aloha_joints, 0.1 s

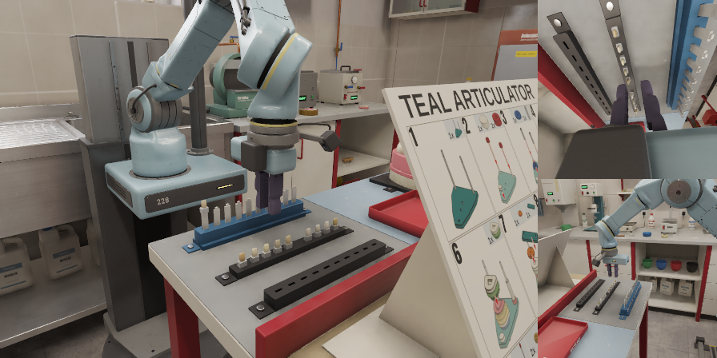R joints -16 45 -35 86 10 68 45, 631 -55 90, -1 0 -100, -100 1 1, 17. Torso joints 531. Base. Camera 997 -347 283, -75 58 -32, 61 79 1
[-0.277, 0.790, -0.619, 1.508, 0.173, 1.190, 0.777, 0.24, 0.531, 0.000, 0.000, 0.000]

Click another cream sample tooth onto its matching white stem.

[-0.271, 0.835, -0.601, 1.493, 0.208, 1.152, 0.790, 0.24, 0.531, 0.000, 0.000, 0.000]
